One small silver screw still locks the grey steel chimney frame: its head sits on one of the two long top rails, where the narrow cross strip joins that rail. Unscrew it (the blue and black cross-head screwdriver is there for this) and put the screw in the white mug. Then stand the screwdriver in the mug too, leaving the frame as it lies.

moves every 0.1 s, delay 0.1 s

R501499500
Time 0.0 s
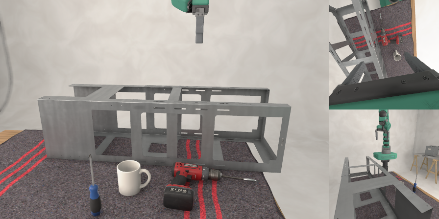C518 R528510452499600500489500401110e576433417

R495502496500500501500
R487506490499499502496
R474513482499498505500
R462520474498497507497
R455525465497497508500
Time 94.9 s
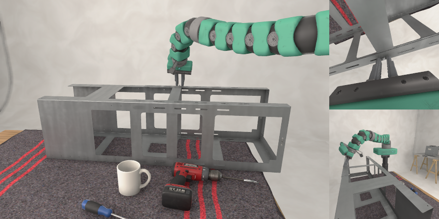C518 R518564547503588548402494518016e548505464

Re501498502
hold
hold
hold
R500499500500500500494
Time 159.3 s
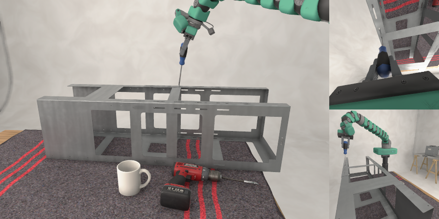C518 R519526540464591518486514402029e575468478

R501475496
R500466494e502496502
R499473489499500499500e505489497
R499490483e504477492
R498496481499500499500
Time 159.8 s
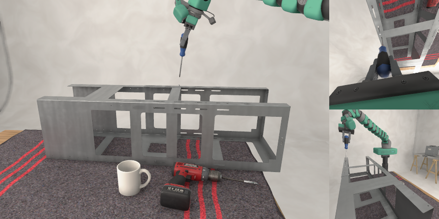C518 R519515536464592517487513402029e576464477

R499499481499501498500
R498497481
R498498480499500498500
R499497479
R497498466498500497500
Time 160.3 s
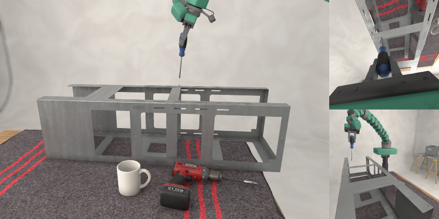C518 R518515526467593516487512402029e576452468

R495497451498500496500
R493497441498501495500
R494499434497501494500
R492498433497500495500
R492498432496500495500
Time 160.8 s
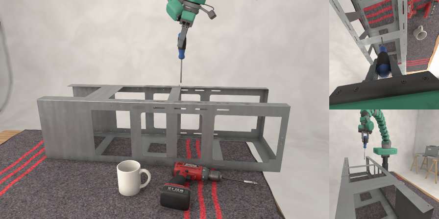C518 R515515497474596513487510401029e571437448

R493499431496500494500
R491497432497501494500
R491499433496501494500
R491497432496500495500e485492451
R492499431496500495500
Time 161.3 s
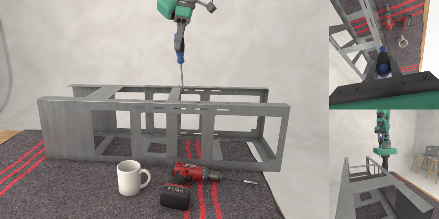C518 R511516461484598508487506401029e565428422

R492500433497501495500
R490505433497501495500
R491513433497501496500
R492524440497502497500
R492533446497503498500
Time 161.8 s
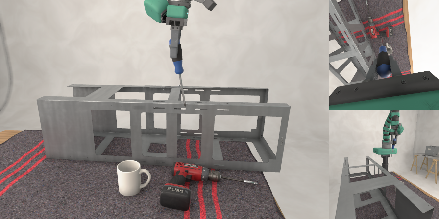C518 R507520426492600505485503401029e558427395

R492541452498504500500
R495548460499505501500
R496552466500505502500
R496554470500505502500
R496554471500506502500e483535480
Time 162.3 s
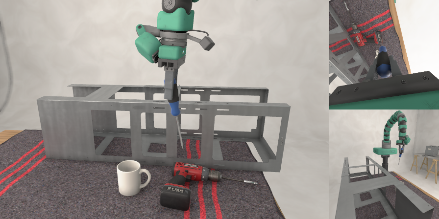C518 R504546403492600503476501403029e550439380

R496553471500506503500e483537479
R497554472500505503500
R497554473501505503500
R496551475500505503500
R496546479500504502500
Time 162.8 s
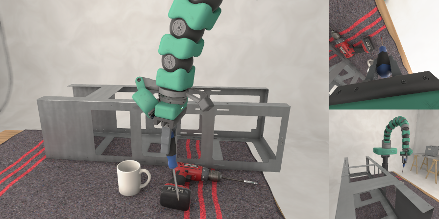C518 R502576388489599505466501406029e540459369

R498538487
R498530493
R496520499
R491515503500500501500
R484509506
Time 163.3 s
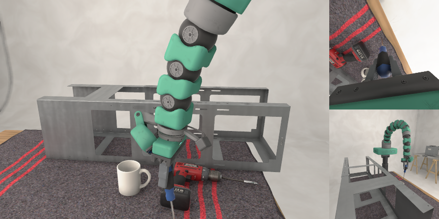C518 R500594384488599505464501407029e534475367

R481504508
R480502508
R480502508
R479502509
R479501509500500502500
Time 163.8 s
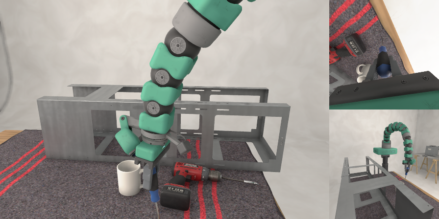C518 R490597388488599506463501407029e531482373

R478501510500500503500
R479503509501500504500
R479505509501500505500
R478504508502500505500
R480504509501500504500
